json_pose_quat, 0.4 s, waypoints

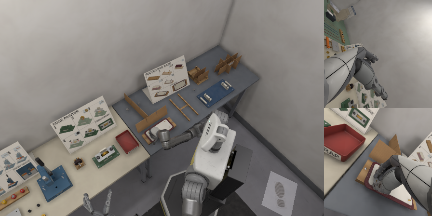R 473 -152 46, 0 0 -100, 85 -52 0, 13, tips 16 36 134, 26 64 135, 6 65 135, -11 47 60. L 508 452 488, 57 -81 17, -82 -57 2, 104, tips 9 10 133, 25 -112 135, 7 -113 135, -11 -113 131. Base. Camera 146 596 1735, 19 -51 -84, -91 -41 4
{"right": {"position": [0.473, -0.152, 0.046], "rotation": [0.000, -0.872, -0.489, -0.001], "gripper": 0.013, "thumb": [0.016, 0.036, 0.134], "index": [0.026, 0.064, 0.135], "middle": [0.006, 0.065, 0.135], "ring": [-0.011, 0.047, 0.060]}, "left": {"position": [0.508, 0.452, 0.488], "rotation": [0.361, 0.573, -0.290, 0.676], "gripper": 0.104, "thumb": [0.009, 0.010, 0.133], "index": [0.025, -0.112, 0.135], "middle": [0.007, -0.113, 0.135], "ring": [-0.011, -0.113, 0.131]}, "base": [0.000, 0.000, 0.000]}

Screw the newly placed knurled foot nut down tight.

{"right": {"position": [0.475, -0.153, 0.046], "rotation": [0.000, -0.828, -0.561, 0.000], "gripper": 0.015, "thumb": [0.016, 0.035, 0.134], "index": [0.026, 0.066, 0.135], "middle": [0.006, 0.066, 0.135], "ring": [-0.011, 0.046, 0.061]}, "left": {"rotation": [0.361, 0.573, -0.291, 0.676]}}
